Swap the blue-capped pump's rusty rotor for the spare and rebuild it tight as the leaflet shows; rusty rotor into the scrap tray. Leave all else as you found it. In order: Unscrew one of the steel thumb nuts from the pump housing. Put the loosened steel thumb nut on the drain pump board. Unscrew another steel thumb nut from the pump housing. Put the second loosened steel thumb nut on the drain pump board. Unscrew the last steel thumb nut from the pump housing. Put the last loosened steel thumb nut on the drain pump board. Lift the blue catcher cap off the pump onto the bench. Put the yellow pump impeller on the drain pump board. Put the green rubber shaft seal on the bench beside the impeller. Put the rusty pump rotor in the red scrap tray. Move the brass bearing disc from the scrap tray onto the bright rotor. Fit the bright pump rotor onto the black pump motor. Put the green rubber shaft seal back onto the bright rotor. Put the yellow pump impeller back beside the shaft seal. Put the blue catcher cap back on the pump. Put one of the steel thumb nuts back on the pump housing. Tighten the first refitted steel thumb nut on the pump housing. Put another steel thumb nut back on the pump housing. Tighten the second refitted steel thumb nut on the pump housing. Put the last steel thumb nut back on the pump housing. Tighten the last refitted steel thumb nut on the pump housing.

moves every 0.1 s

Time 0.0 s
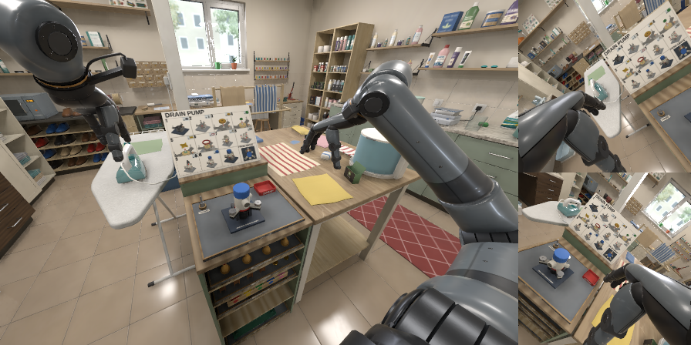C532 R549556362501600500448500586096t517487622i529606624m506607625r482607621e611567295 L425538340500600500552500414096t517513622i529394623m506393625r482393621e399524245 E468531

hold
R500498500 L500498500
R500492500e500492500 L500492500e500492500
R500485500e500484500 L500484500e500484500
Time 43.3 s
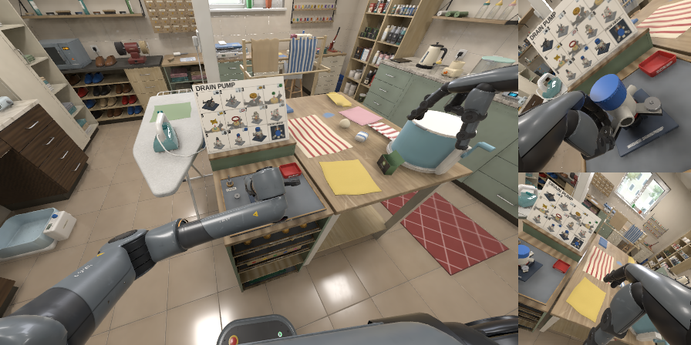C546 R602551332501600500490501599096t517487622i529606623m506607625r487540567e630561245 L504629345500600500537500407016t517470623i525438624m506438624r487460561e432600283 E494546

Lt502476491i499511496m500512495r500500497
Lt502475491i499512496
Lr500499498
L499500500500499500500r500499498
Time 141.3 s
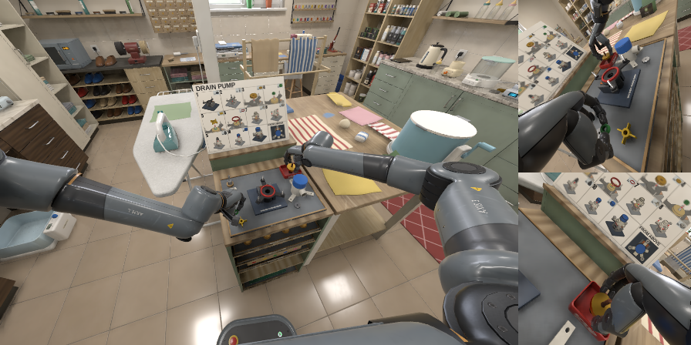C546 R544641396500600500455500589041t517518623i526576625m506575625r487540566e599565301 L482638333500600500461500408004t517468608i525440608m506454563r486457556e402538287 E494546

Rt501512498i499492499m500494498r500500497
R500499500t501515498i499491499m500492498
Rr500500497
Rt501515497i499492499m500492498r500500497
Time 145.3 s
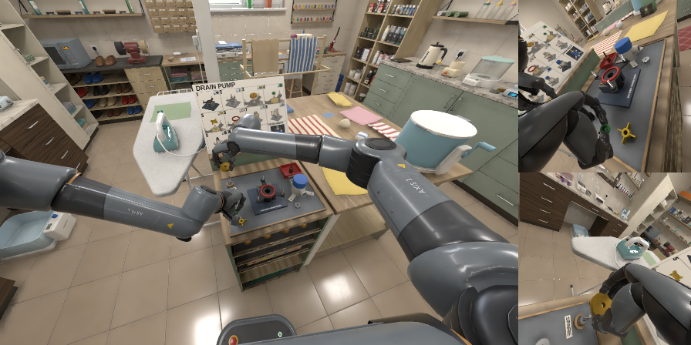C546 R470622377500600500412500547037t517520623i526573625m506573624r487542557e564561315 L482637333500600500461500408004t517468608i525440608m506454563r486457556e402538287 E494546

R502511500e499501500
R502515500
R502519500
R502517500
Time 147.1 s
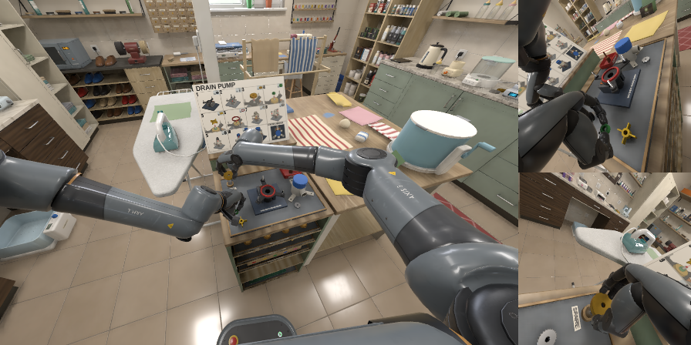C546 R472635378500600500412500547037t517520623i526573625m506573624r487542557e563567314 L482637333500600500461500408004t517468608i525440608m506454563r486457556e402538287 E494546

hold
hold
R500501500
R500503500
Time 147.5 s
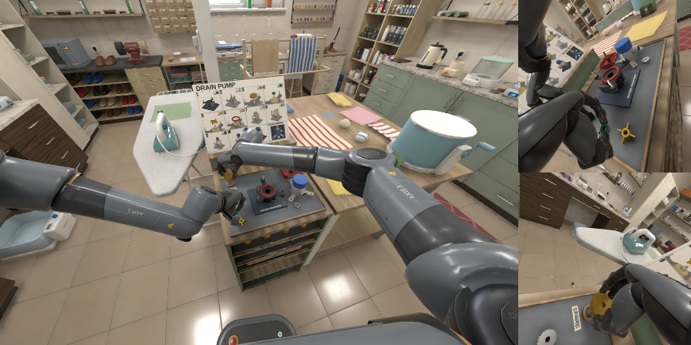C546 R472636378500600500412500547037t517520623i526573625m506573624r487542557e563567314 L482637333500600500461500408004t517468608i525440608m506454563r486457556e402538287 E494546

R500506499
R500510499
R500512500
R500511500
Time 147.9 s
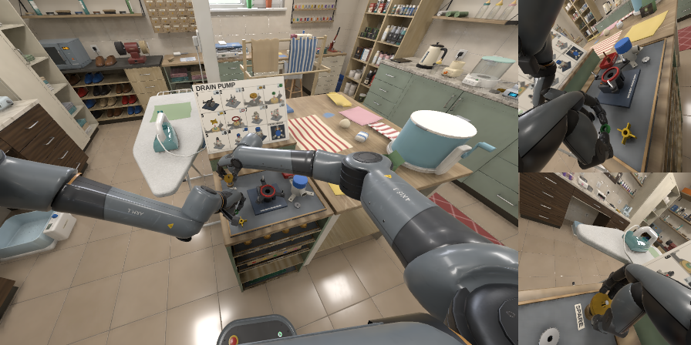C546 R472640378500600500412500547037t517520623i526573625m506573624r487542557e562569313 L482637333500600500461500408004t517468608i525440608m506454563r486457556e402538287 E494546

R500508500
R500504500
hold
R500500499
hold
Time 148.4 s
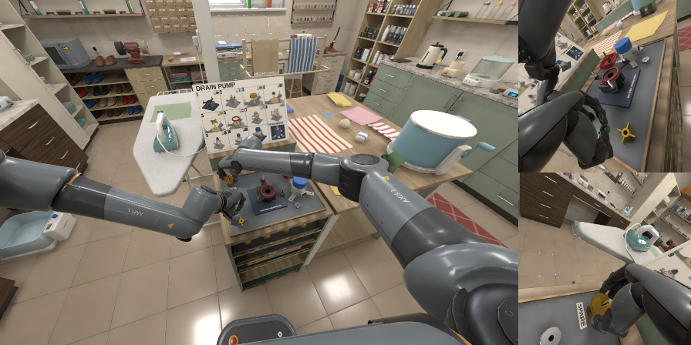C546 R472642377500600500412500547037t517520623i526573625m506573624r487542557e561570313 L482637333500600500461500408004t517468608i525440608m506454563r486457556e402538287 E494546

hold
Rt500511498i500493499m500494499r500501499
Rt500504500i500498500m500498500r500501500
Rt500499500i500501500m500501500r500499500
Rt500499500i500501500r500499501
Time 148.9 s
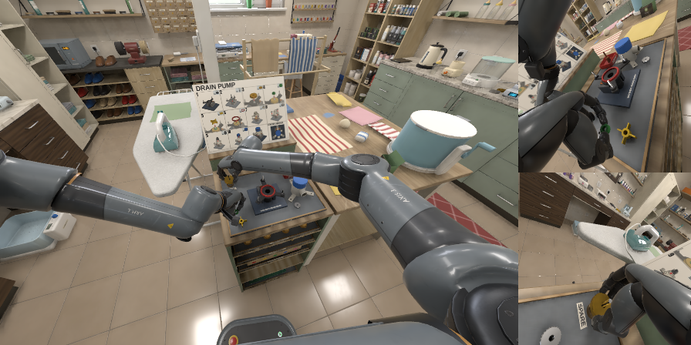C546 R472642377500600500412500547039t516518624i526574625m506574625r486543557e561570313 L482637333500600500461500408004t517468608i525440608m506454563r486457556e402538287 E494546

Rt500499500i500502500m500502500
Rt500498500i500502500m500502500
Rt500497500i500503500m500503500
hold
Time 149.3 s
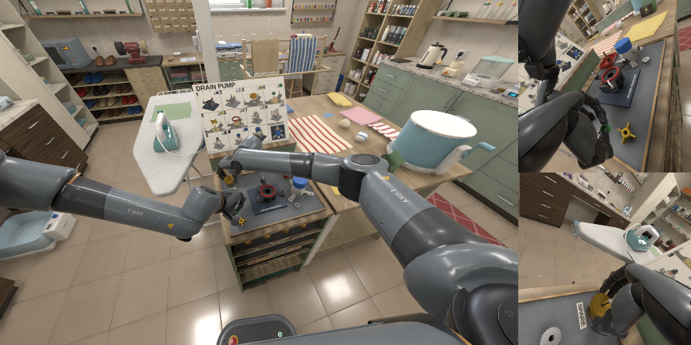C546 R472642377500600500412500547045t516516624i526577625m506577625r487542557e561570313 L482637333500600500461500408004t517468608i525440608m506454563r486457556e402538287 E494546

Rt500499500i500502500r500499504
Rr500499505
Rr500498506
R502496499502501502500r500499505
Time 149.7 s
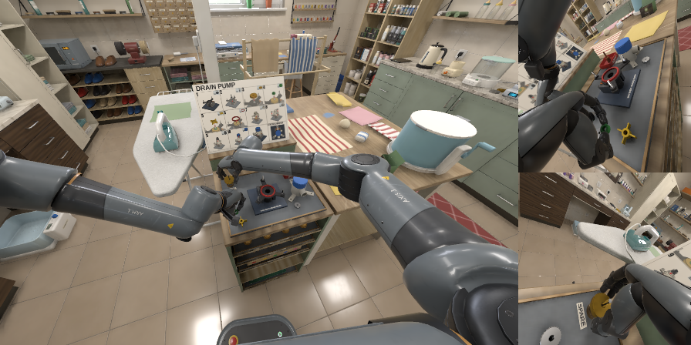C546 R472642377499600500412499547047t516515624i526578625m506578625r487540563e561570313 L482637333500600500461500408004t517468608i525440608m506454563r486457556e402538287 E494546

R503491498503501505500r500500504
R504489498503500506500
R503490498503499506500
R501494499r500500501
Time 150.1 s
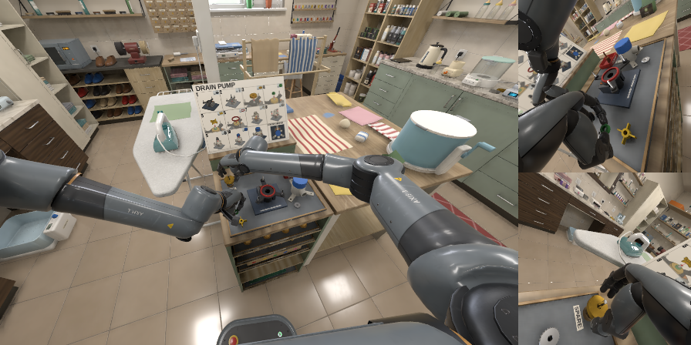C546 R473637377491599505412490546047t516515624i526578625m506578625r487540566e567570312 L482637333500600500461500408004t517468608i525440608m506454563r486457556e401538287 E494546

hold
hold
Rt500503500i500497500m500497500
Rt500509500i499495500m500495500
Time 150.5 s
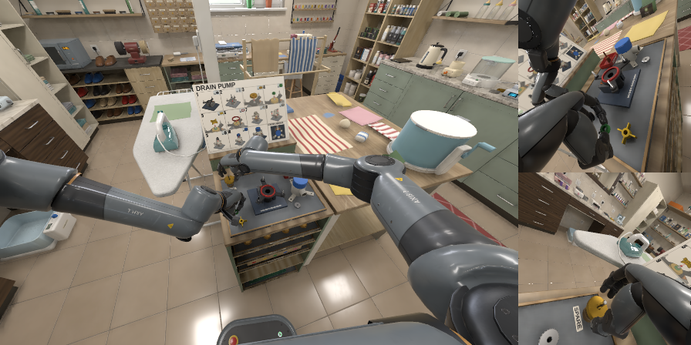C546 R473637377491599505412490546044t516516624i526577625m506577625r487540567e568570312 L483637333500600500461500408004t517468608i525440608m506454563r486457556e402538287 E494546

Rt500507500i499495500m500495500
Ri499494500m500495500
Rt500503500i499494500m500495500
Rt500503500m500495500
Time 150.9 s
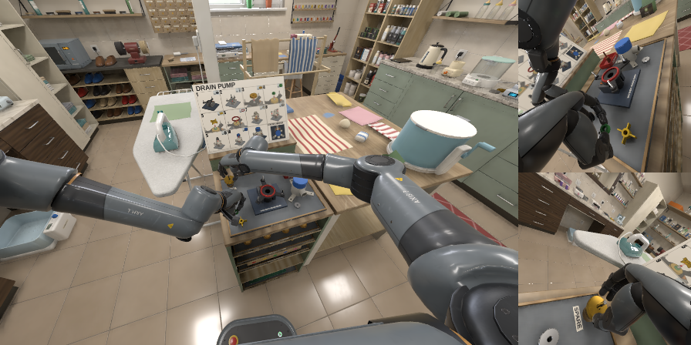C546 R473637377491599505412490546031t516523624i526570625m506570625r487540567e568570312 L482637333500600500461500408004t517468608i525440608m506454563r486457556e402538287 E494546

Ri500498499m500498499
Rt500501500i500499500m500498500
Rt501503499i500498499m500498499
Rt501509498i500495499m500495499r500500498
Rt500501500i500501500m500500501r500500501
Rt500498501i500502501m500501501r500500501
Rr500500501
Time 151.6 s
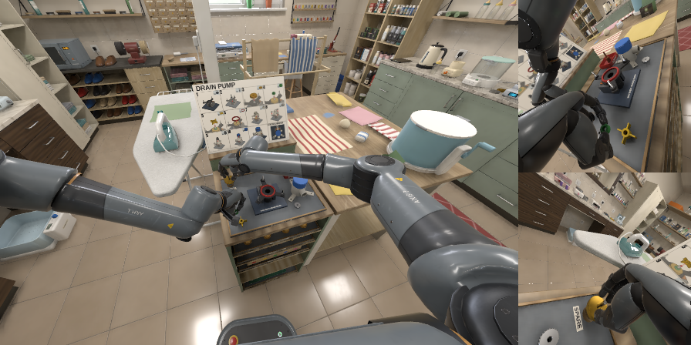C546 R473637377491599505412490546024t517527623i525568625m506567625r487540567e568570312 L482637333500600500461500408004t517468608i525440608m506454563r486457556e402538287 E494546

Rt500501500i500498500m500497500
R500500499t500505500i499494500m500495500
R500502499m500494500
Rt500504500i500495500m500494500
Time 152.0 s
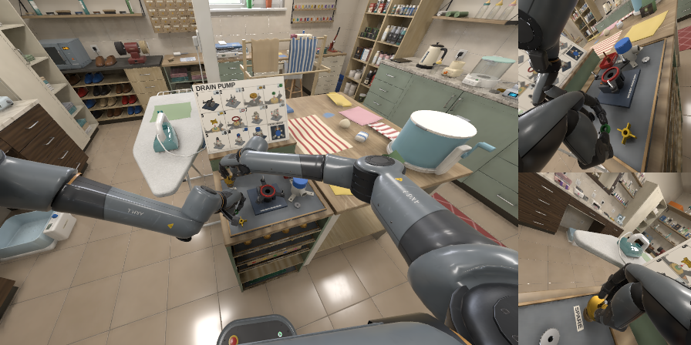C546 R473638377491600505412490546016t517530624i525563625m506562625r487540567e568571312 L482637333500600500461500408004t517468608i525440608m506454563r486457556e402538287 E494546

Rt500504500i499494500m500494500
Rt500504500i499494500m500494500
Rt500504500i499494500m500494500
Rt500504500i499494499m500494499
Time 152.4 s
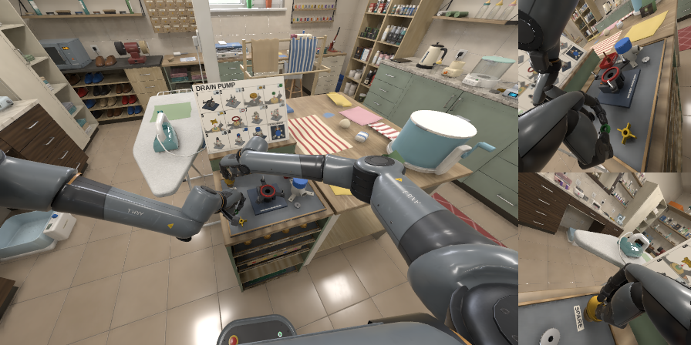C546 R473638377491599505412490546005t517535624i524556625m506555625r487540567e568571312 L482637333500600500461500408004t517468608i525440608m506454563r486457556e402538287 E494546

Rt500504500i499494499m500495499
Rt500504500
Rt500501500i500499500m500499500
Rt500505498i500499499m500498499r500500498
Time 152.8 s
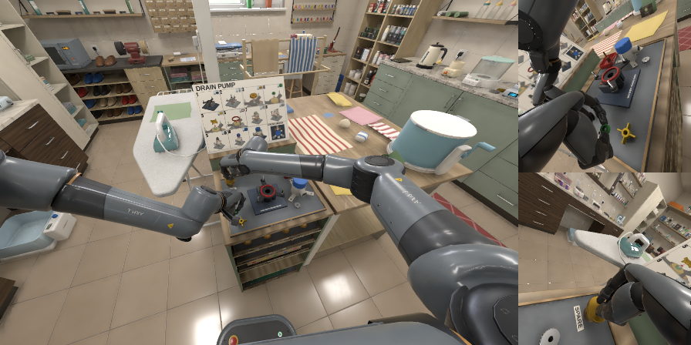C546 R473638377491599505412490546000t517536624i524553625m506553625r487540567e568571312 L482637333500600500461500408004t517468608i525440608m506454563r486457556e402538287 E494546

Rr500500497
Rt500506498i500497499m500496498
Rm500496499r500500497
Rr500500497
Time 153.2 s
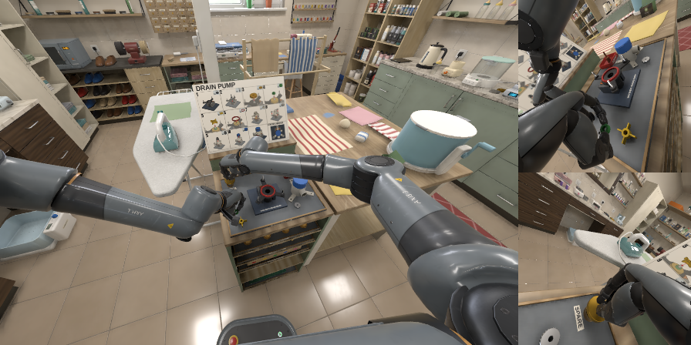C546 R473638377491599505412490546000t517538623i524553625m506552625r487540563e568571312 L482637333500600500461500408004t517468608i525440608m506454563r486457556e402538287 E494546

hold
hold
R500498500r500501498
R500495500e501495501
R500490500e503492501
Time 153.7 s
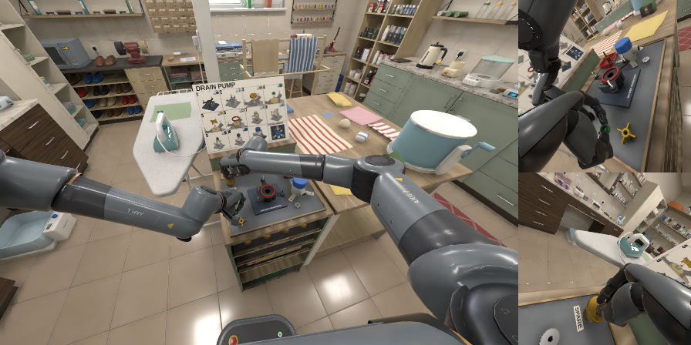C546 R473637377491600505412490546000t517538623i524553625m506551625r487541560e568570312 L482637333500600500461500408004t517468608i525440608m506454563r486457556e402538286 E494546

R500486499e504492501 Lt502495497i500504498
R501485498e505493501
R504486498500501500500e508493500
R511488494500503501500
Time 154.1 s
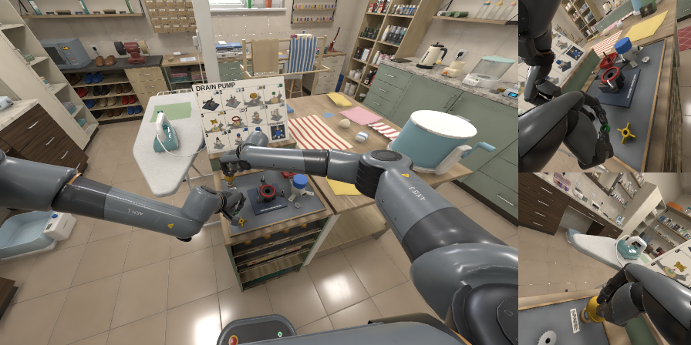C546 R474632376491599505412490547000t517538623i524553625m506551625r487541560e571567313 L483638333500600500461500408004t518467607i525439609m506454563r486457556e402538287 E494546

R519488490500504501500
R527487486500505500500
R530486484500506500500
R531487483499506500500
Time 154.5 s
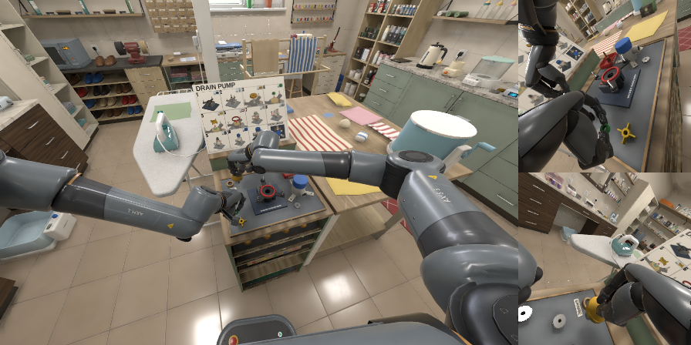C546 R484626371491599506416489554000t517538623i524553625m506551625r487541560e584565309 L482638333500600500461500408004t518467607i525439609m506454563r486457556e401538286 E494546

R531486484499506500500
R531486484500507499500
R530486483500507499500
R531485483499506500500
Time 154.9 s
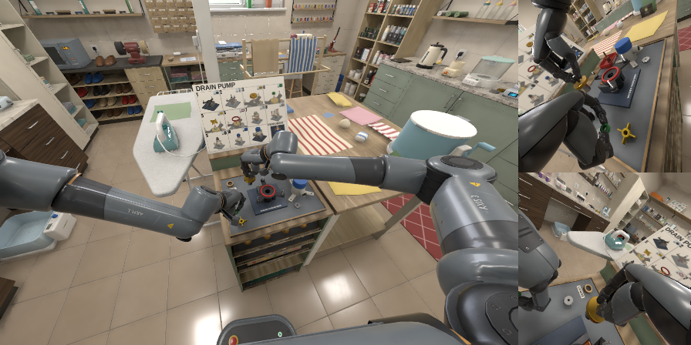C546 R497620364492599507422489562000t517538623i524553625m506551625r487541560e598563302 L482638333500600500461500408004t518467607i525439609m506454563r486457556e402538286 E494546

R531486484499506500500
R530486485500506500500e526484480
R528488485500506500500
R520491489499504500500
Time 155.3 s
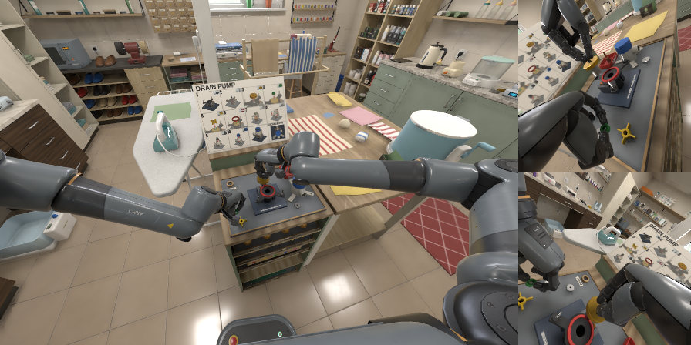C546 R510614357492599508428489569000t517538623i524553625m506551625r487541560e610557293 L482638333500600500461500408004t518467607i525439609m506454563r486457556e401538286 E494546

R512495493499502499500
R505497497
Lt501496499
hold
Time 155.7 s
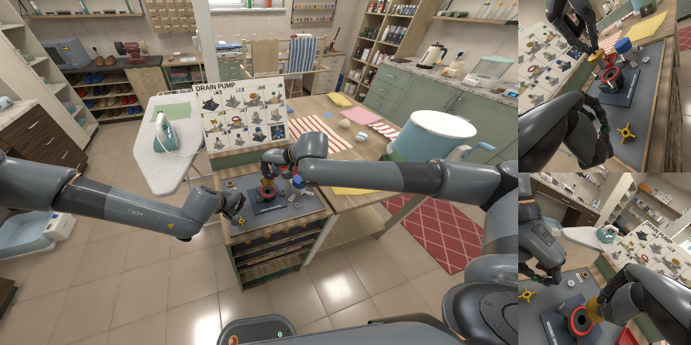C546 R514613355493599508430490570000t517538623i524553625m506551625r487541560e612555290 L482638333500600500461500408004t518467607i525439609m506454563r486457556e402538287 E494546

hold
R500499500
hold
hold
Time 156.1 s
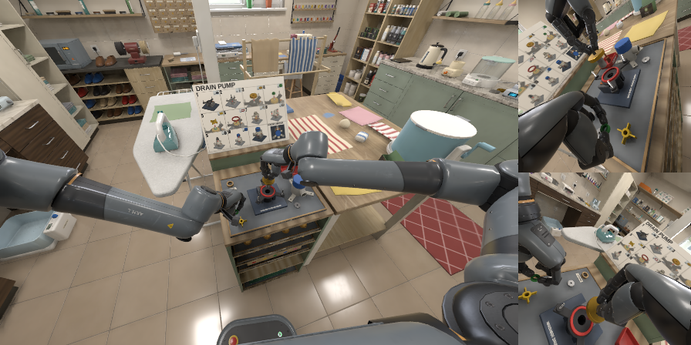C546 R513613355493599507429490570000t517538623i524553625m506551625r487541560e612555290 L482638333500600500461500408004t518467607i525439609m506454563r486457556e401538287 E494546

hold
R500502500
R500505500
R500512501
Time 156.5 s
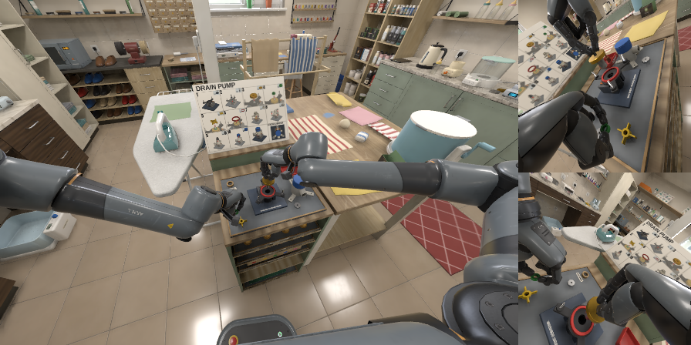C546 R513614355493599507429490570000t517538623i524553625m506551625r487541560e612556290 L482638333500600500461500408004t518467607i525439609m506454563r486457556e402538287 E494546

R500516502
R500514501
R500508501
R500503500
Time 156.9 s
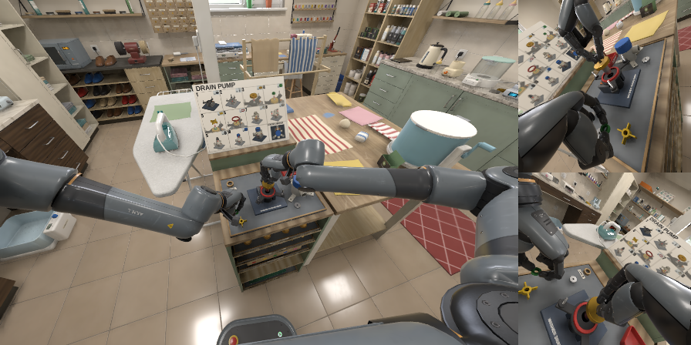C546 R513620356493599507429490570000t517538623i524553625m506551625r487541560e611559291 L482638333500600500461500408004t518467607i525439609m506454563r486457556e402538286 E494546

hold
hold
hold
R500500499
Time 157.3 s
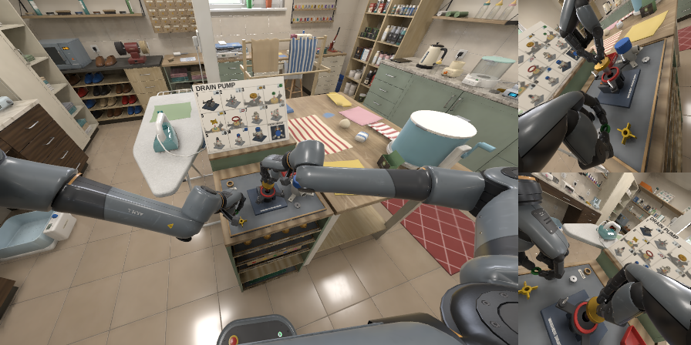C546 R513620356493599507429490570000t517538623i524553625m506551625r487541560e611560291 L482638333500600500461500408004t518467607i525439609m506454563r486457556e402538287 E494546

R500502498
R500503498
R500503499
R500503500
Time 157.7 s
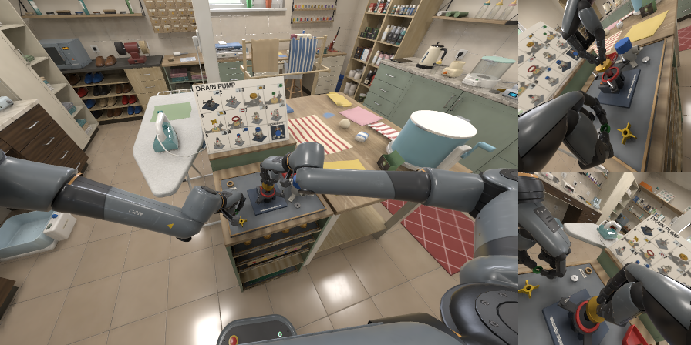C546 R514622355493599507429490570000t517538623i524553625m506551625r487541560e611560291 L482638333500600500461500408004t518467607i525439609m506454563r486457556e402538287 E494546

R500503500
hold
hold
R500499499
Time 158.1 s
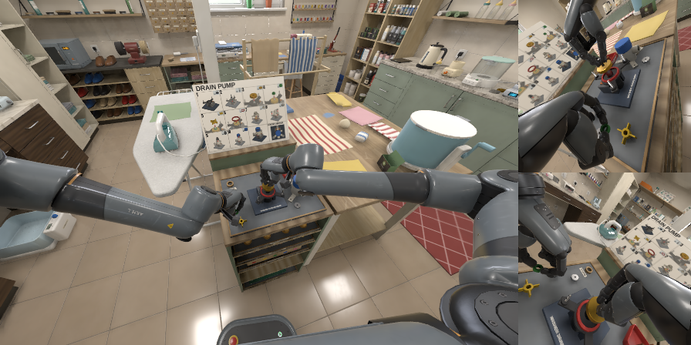C546 R514623355493599507429490570000t517538623i524553625m506551625r487541560e611561291 L482638333500600500461500408004t518467607i525439609m506454563r486457556e402538287 E494546

hold
hold
R500502499
R500504499
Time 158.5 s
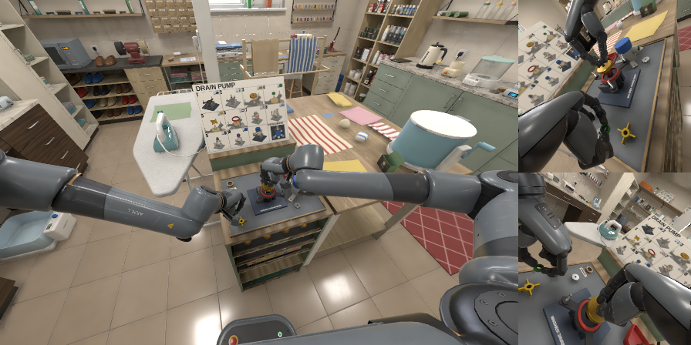C546 R514623355493599507429490570000t517538623i524553625m506551625r487541560e611561290 L482638333500600500461500408004t518467607i525439609m506454563r486457556e402538287 E494546

R500506499
R500507499
R501509499
R501508500
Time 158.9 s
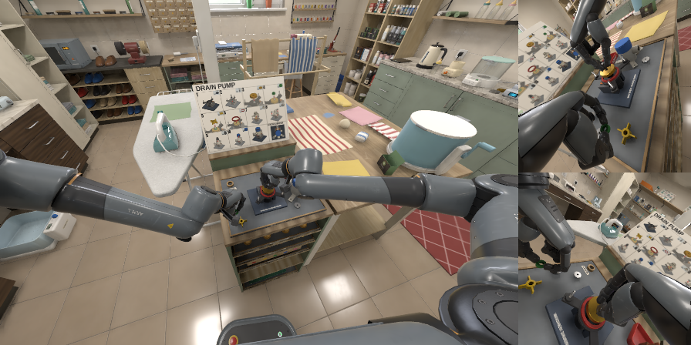C546 R514627355493599507429490570000t517538623i524553625m506551625r487541560e611563290 L482638333500600500461500408004t518467607i525439609m506454563r486457556e402538287 E494546

R500505501
R499502501
hold
R499500498
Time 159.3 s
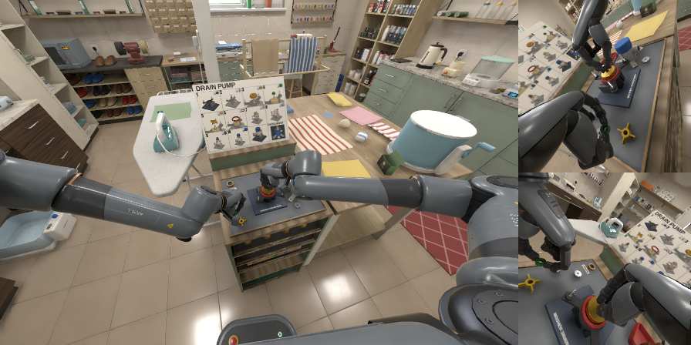C546 R514628355493599507429490570000t517538623i524553625m506551625r487541560e611564290 L482638333500600500461500408004t518467607i525439609m506454563r486457556e402538287 E494546

hold
R500499498
R501499499
R502499500
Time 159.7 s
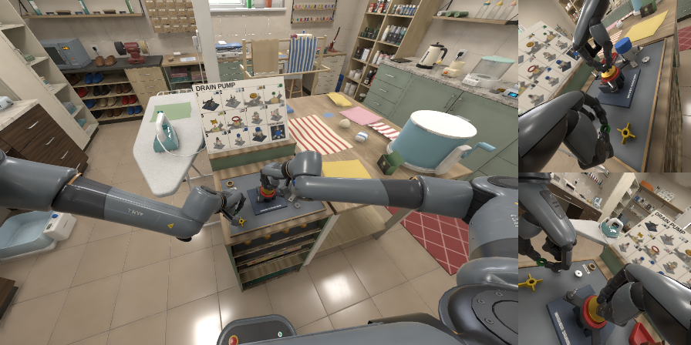C546 R514628355493599507429490570000t517538623i524553625m506551625r487541560e611564290 L482638333500600500461500408004t518467607i525439609m506454563r486457556e402538287 E494546

hold
R500500501 Lt500496499i500505497
hold
R499500500
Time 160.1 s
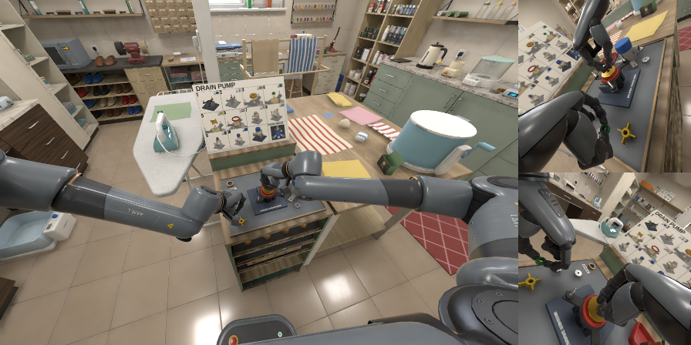C546 R514629355493599507429490570000t517538623i524553625m506551625r487541560e611564290 L482638333500600500461500408004t517467607i525440608m506454563r486457556e402538287 E494546

R499500500
R499501499
R500502499
R501502499
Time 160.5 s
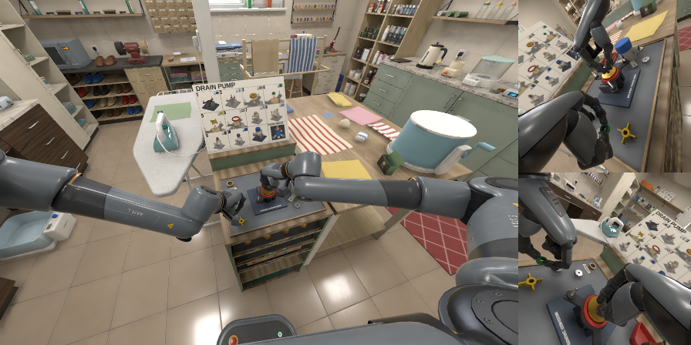C546 R514629355493599507429490570000t517538623i524553625m506551625r487541560e610565290 L482638333500600500461500408004t517467607i525440608m506454563r486457556e402538287 E494546

hold
R500500500
hold
hold
